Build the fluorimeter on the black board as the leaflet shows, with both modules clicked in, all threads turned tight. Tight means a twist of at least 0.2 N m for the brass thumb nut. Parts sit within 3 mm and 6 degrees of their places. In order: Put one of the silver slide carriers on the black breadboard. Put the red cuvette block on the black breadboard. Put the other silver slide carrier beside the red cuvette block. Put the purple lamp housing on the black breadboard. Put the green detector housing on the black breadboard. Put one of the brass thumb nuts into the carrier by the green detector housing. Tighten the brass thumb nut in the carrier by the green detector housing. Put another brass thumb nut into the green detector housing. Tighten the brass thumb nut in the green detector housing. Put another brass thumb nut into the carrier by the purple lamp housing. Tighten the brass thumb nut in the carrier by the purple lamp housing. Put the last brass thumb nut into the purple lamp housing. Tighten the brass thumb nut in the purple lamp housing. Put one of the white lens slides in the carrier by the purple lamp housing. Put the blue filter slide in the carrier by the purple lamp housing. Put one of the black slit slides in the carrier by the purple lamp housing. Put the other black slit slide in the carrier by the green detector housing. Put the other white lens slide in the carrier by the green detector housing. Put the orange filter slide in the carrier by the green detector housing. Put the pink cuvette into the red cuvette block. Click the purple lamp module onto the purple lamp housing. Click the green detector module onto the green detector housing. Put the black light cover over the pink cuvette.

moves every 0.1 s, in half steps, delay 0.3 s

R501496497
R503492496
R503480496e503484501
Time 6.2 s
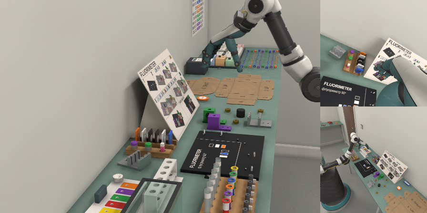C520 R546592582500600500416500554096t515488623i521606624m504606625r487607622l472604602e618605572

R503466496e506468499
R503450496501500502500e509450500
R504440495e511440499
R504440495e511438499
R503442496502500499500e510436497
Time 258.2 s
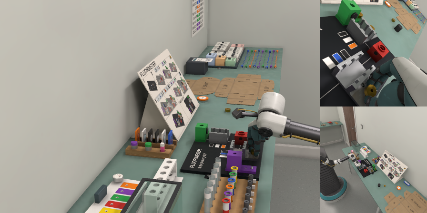C520 R576668587499600500498500600016t514530625i524561626m506560625r490540563l479539557e648634526

R504496498500526500500t510530488m500485493r500500497l500500498
hold
Rt513530488r500501497l500501498
hold
R504496498500504500500
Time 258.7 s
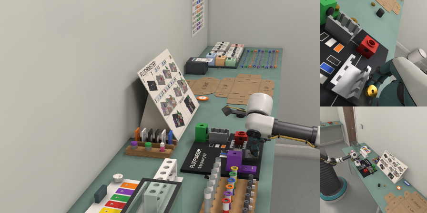C520 R576668587500600500529500596015t509530624i524559625m506562625r490540559l479540554e640630526

R504496498500520500500t513531488r499501499l500501499
R502496499500538500500
R502496499499552498500
R502496499499552498500t514531488r500501499
R504496498500536500500
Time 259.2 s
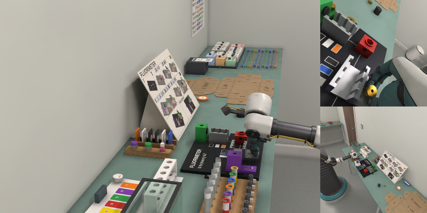C520 R576668587499600500535500594015t510530624i524559625m507562625r490542557l478541552e640629526

hold
Rt516531487m498484492l500500499
R501496497500502500500
hold
Rt516531487i497485494m501487494r500501500
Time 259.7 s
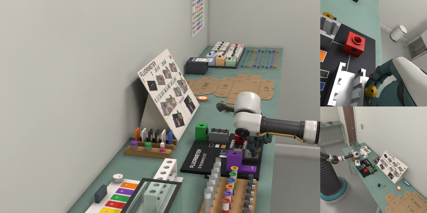C520 R576668587500600500560500580015t510530624i524559625m507562625r490542556l478542551e632624528

hold
R502496499t508516496i498492498m501494498
R504496500t499500500i499500500m499500500r500499500
Rt499498500i499502500m499502500
Rt500497500i499504500m499504500
R503496496500482500500t502495500i500508500m499508500r500499502l500499501
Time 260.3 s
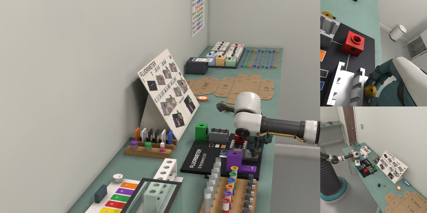C520 R577668587500600500560500580015t511530624i526560626m505560625r490543556l478542551e632624527

R503496496500452500500t504496499i499507499m501506500r500497503l500499503
R503498496500424500500t504498500i499504500r500499506l501498506
R503496496500414500500t503500500m502501500r500499504l501500504
R501496497500428500500r500500503l501500502
R501496497501458502500t501501500i500499500r500500502l500500502
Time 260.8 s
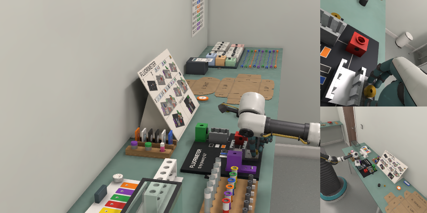C520 R577668587500600500545500589029t513524624i524568625m505567625r490540558l478540553e635626527

Rr500500502
Rr500500502
Rr500500502l500500502
Rt500505500i500494500m500496500r500500502l501499502
hold
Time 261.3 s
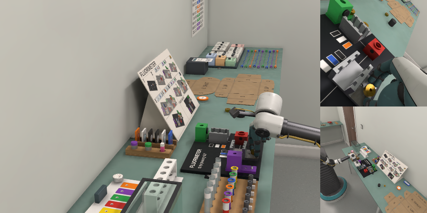C520 R577668587499600500507500600029t515525624i524568626m506568625r490540563l478540557e646633525

R499496498t500505500i500494500m500496501r500500501
R497496499t500499500i500494500m500496501
Rt500499500i500499500m500495500
Rm500494499
Rt501506499i499495499m500497499
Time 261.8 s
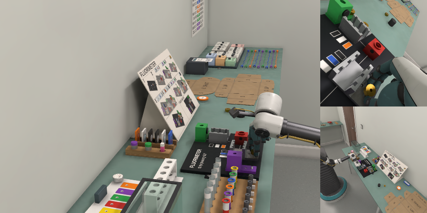C520 R577668587499600500507500600021t515528625i524563626m506564626r490540566l479539559e646633525

Rt502517496i498489497m500494497r500501498l500501498
R499496498500502500500t503523493i498487496m500491496r500500497l501500497
R499496498500518500500r500500497l501500497
R499496498500538500500t503522493i498487496m499491496r500500497l501500497
R499496498500552500500t504524492i498486495m499489495r500500497
R499496498500552500500t505523493i498487496m499490496r500500497l500500498
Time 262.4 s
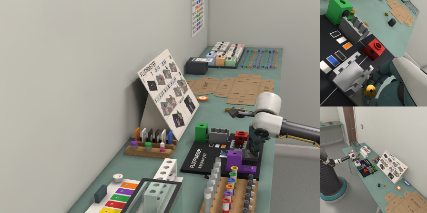C520 R577668587500600500508500600017t514528624i524561626m506560625r490540564l479539557e646632525

R501496497502534499500t505522493i497489496r500500497l500500498
Rt507523492i497489496m500489495l500500498
Rt507525491i497488495r500501497l500501498
Ri497487495m500488494
Rt506526491i497486495l500501499
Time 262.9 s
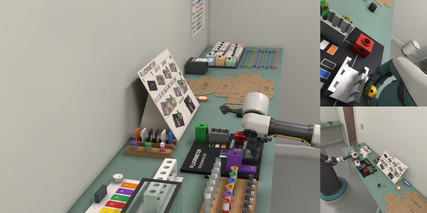C520 R576668587500600501540500592016t512529624i524559626m506560626r491540559l479539554e638628526

R499496498500512500500r499501499l500501499
R499496498498530501500t506527490i497485494m499487494
R499496498498546501500t507528490r499501499l500501499
R501496497500552500500t508529489i497485494m499486493r500502499
R501496497500544500500
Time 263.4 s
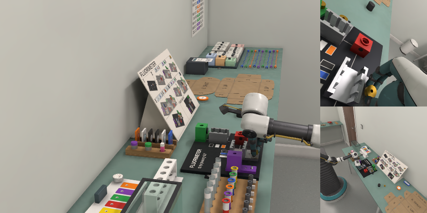C520 R576668587500600501544500590016t513529624i524559626m507560625r490541557l479541551e637628526

R501496497500526500500t509529489
hold
hold
Rt511529489m499485493
Rt508522493i497489496m499488495
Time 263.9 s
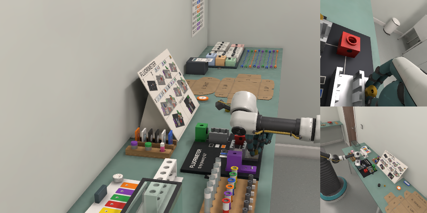C520 R576668587500600500569500572015t511530624i525558626m507561626r490543556l478542551e629621529

R503496496t503508499i499496499m499496499
R505496497t500499500i500501500m500501500
Rt500497500i500503500m500503500
R505496497500494500500t500496499i500505499m500505499
R503496496500458500500t502495499i500510499m500507499r500498504l500499504
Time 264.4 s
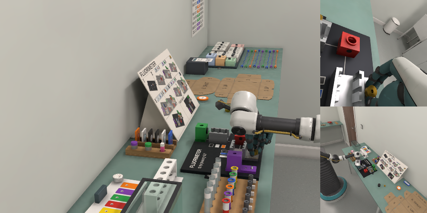C520 R576668587500600500569500572017t512528624i525559626m506562626r490543556l478542551e629621529

R503498496500416500500t503497500i499508500m500505500r500499504l500499503
R503498496500386500500t503500500i499504500m500502500r500498507l501498505
R504496498503386501500r500499504l500500503
R502496499503420501500t501502500r500500503l500500503
R501496497r500500502l500500502
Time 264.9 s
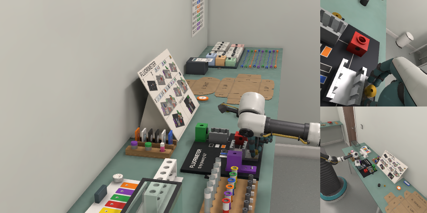C520 R577668587500600499542501591031t514523624i524569625m507569625r490542559l478541554e635626527

R499496498500490500500r500500502
Rr500500502l500500501
R501498497500500500500r500500502l500500501
Rt500503500i500496500m500495500r500499501l501499502
R501496497
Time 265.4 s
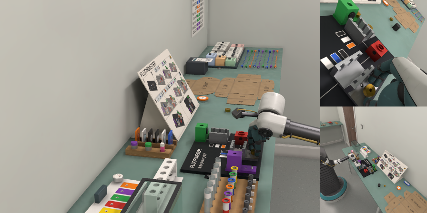C520 R577668587500600500498500600029t515525624i524569625m506569625r490541564l478540558e648634525

R499496498t500503500i500496500m500495500
R497496499t500503500i500496500m500495500
R497496499t500498500i500496500m500495500
Ri500496500m500495500
Ri500498500m500501500
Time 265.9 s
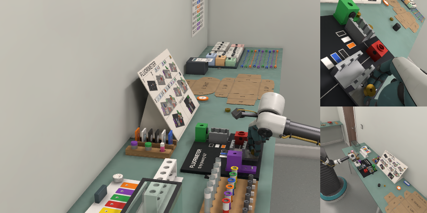C520 R577668587500600500498500600022t515527624i524564625m506563625r490540566l479539560e648634525

Rt501511498i499496499m500495498r500500499l500500499
R500498496500510500500t502522494i498492497m499491495r500500497l500500497
R501496497500530500500t503525492i498490496m499488494
R499496498500546500500t502518495i498492497m499491496r500500497l501500497
R499496498500554500500r500500497l501501497
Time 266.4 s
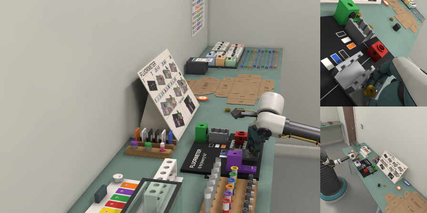C520 R577668587500600500498500600018t515527624i524561625m507560625r490540565l479539559e648633526

R501496497500544500500t504519494i499492497m500490495r500500497
Rt506522493i499491497m500488495r500500497l500500498
Rt508524491i498490496m499486493r500500497l500500498
Rt509526491i498490496m499485493l500500498
Rr500501498l500501498
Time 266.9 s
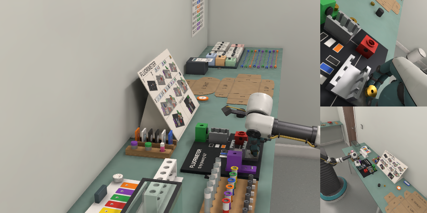C520 R576668587500600500531500595016t511529623i524560624m506561625r490540560l479540554e640630526

Ri498489496
hold
R501496497500512500500r499501499l500501499
R501496497500530500500
R501496497500546500500
R501496497500554500500t510526490r500502499
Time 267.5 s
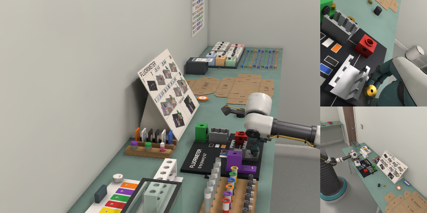C520 R576668587500600500532500595016t512529624i524560624m507561625r491540557l479541552e640629526

R501496497500544500500
R501496497500528500500
hold
hold
Rt512526490m498484492
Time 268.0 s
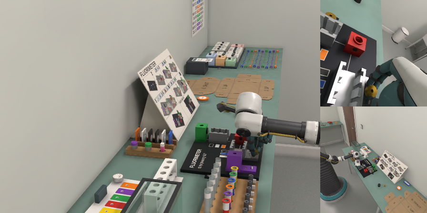C520 R576668587500600500559500580016t511530623i524559624m507561625r490543556l478541551e632624527

Rt510520494i498492498m498488495
R504496498t503507498i499497499m500496498
R505496497t500499500i500501500m501501500
R507496496t500497500i500503500m501503500
R505496497500494500500t500496500i500505500m500505500
R504496498500464500500t502496500i499506500m500506500r500498504l500500503
R501496497500428500500t503498501r500499504l500499503
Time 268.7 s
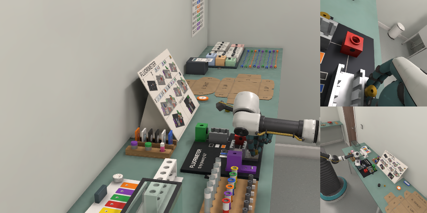C520 R576668587500600500563500578018t511528624i525560625m507562625r490543556l478541551e631623528

R503498496500404500500t503500501m499502500r500498507l501498506
R503496496501404502500l500499503
R502496499503434501500t501501500i500501500r500500504
R502496499503468501500r500500502l500500502
R499496498r500500502
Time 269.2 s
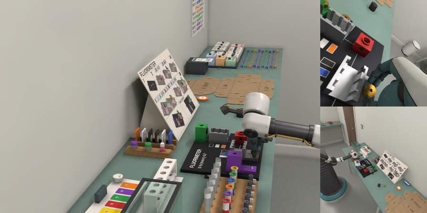C520 R577668587500600499531501595029t514524624i524568625m507569625r490541560l478540555e640629526

Rt501500500
Rr500500501l500500501
Rt500505500i500496500m500495500l501499502
R500496500t500505500
Rt500505500m500495500
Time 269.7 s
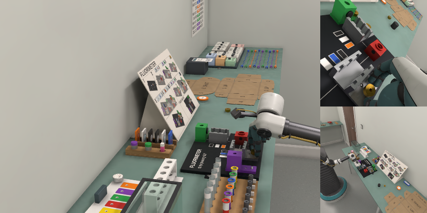C520 R577668587500600500501500600029t515525624i524568625m506569625r490540565l478540558e648633525

R497496499t500499500i500496501m500495500
Rm500495500
Ri500495500m500495500
R499498498i500493499m500500499
Rt501508498i499496498m500497498l500501499
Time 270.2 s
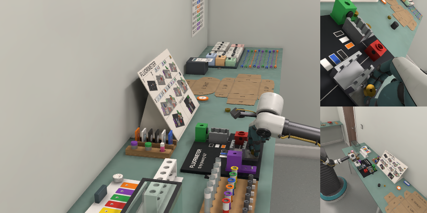C520 R577668587500600500502500600021t515528625i524564625m506563626r490540566l479539560e647633525

R500498496500510500500t502519495i498492497m500492496r500500498l500500498
R500496496500528500500t503523493i498491497m500490496r500500497l501500497
R501496497500546500500r500500497l501500497
R501496497500554500500t504521493i498490496m499488495r500500497
R501496497500544500500t506524492i498489496m499487494r500500497l500500497
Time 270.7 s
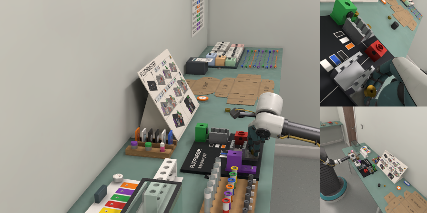C520 R576668587500600500503500600018t514528624i524561625m506561625r490540565l479539559e647633525

R501496497500524500500t508527490i497487495m499486493r500500497
Rt510527490m499485493r500500497l500500498
R501494497500502500500t511527490i497487495r500501497l500501498
hold
hold
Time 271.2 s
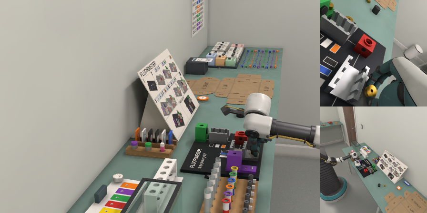C520 R576668587500600500535500594015t510530624i524560625m507560625r490540560l479539554e639629526

R499496498500520500500t512528490r499501498l500501499
R499496498500538500500
R499496498500552500500
R499496498500552500500t513528489r500502499l500501499
R501496497500536500500
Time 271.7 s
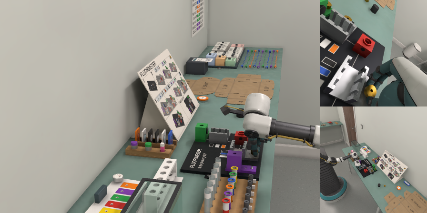C520 R577668587500600500538500592015t510530624i524560625m507560625r490541557l479540552e638628526

R501496497500518500500
R504496498t512528489m498483492
hold
hold
hold
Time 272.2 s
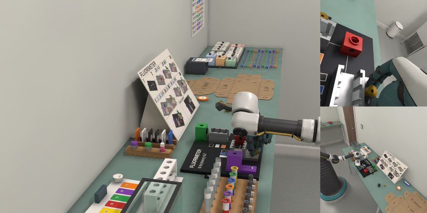C520 R576668587500600500565499576016t512530624i524559625m507562626r490543556l478542551e630622528

hold
R504496498
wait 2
R506496499t507515496i498494498m500492497
R508496498t499500500i499500500m500500501
Rt500498500i500502500m500502500
R507496496500494500500t500497500i500504500m500505500
R503498496498458501500t501496500i500508500m500508500r500499502l500499501
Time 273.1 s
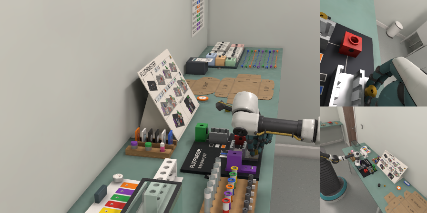C520 R577668587500600500565500576017t513528624i524559625m506561626r490543556l478542551e630622528

R503498496498418501500t502497500m500506500r500496504l501497503
R503496496500390500500t502499500r500499505l500499504
R503496496503388501500t502501500m501502500r500499503l500499503
R501496497503422501500t501502500r500501504l500501504
Rr500500504l501499504
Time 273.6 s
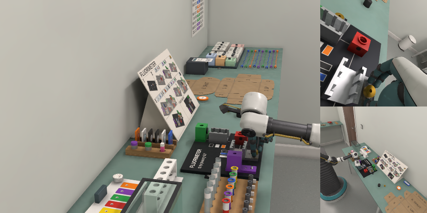C520 R577668587500600499538501593030t514523624i524568625m506568626r490541559l478540553e637627527

Rl501499504
Rr500500502
hold
Rr500499501
Rr500499501
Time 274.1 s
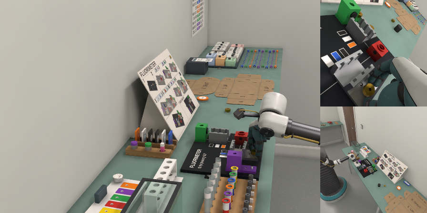C520 R578668587500600500495500600029t515525624i524569625m506569625r490541564l479539559e650634526

Rt500505500i500495500m500495500
R499496498
R497496499t500505500i500495500m500494500
R497496499t500499500i500495500m500494500
R497496499i500499500m500494500
Rt501500500m500494500
Rt501508499i499496499m500498499
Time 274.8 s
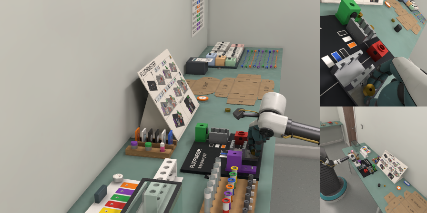C520 R577668587500600500495500600021t515528625i524565626m506564626r490540566l479539560e649634526

Rt502517496i499491498m499495497r500500497l500501498
R501498497500502500500t502520494i499491497m499493496l501500497
R501496497500518500500t502521493i498490497m499491495r500500497l501500497
R500496500500538500500t502521493r500500497l501501497
R500496500500552500500r500500497l501500497
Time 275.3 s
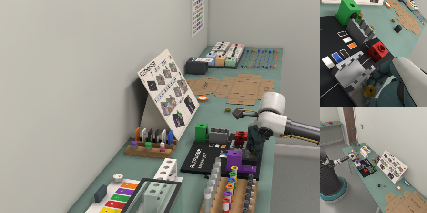C520 R577668587500600500495500600018t515528625i524562626m506560626r490540565l479539559e649634526

R500496500500552500500t504521493i498489496m500491496r500500497l500500498
R502496499500536500500t506524491i498488495m500490495r500500497l500500498
Rt508527490i498487495m500488495l500501498
Rt510528489m500488494r500501498
Rl500501499
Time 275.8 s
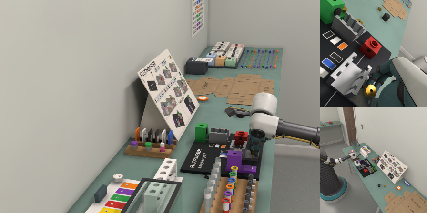C520 R577668587500600500522500598015t511530624i524561625m505559625r490540560l479539554e642631525

Rl500501499
R499496498500510500500t510527490i497487495m499489495r499501499
R499496498500528500500
R500496500500546500500
R500496500500554500500t512527489i496486495r500501499l500501499
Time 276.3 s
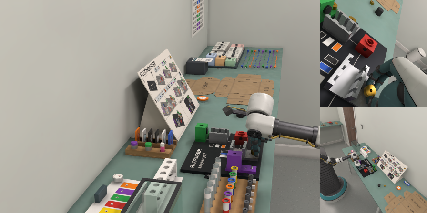C520 R577668587500600500529500596014t511530624i525560625m506558624r490541557l479541552e641630526

R498494501500544500500
R498494501500526500500
Rt515526490i497485494m500492496r500501499
hold
hold
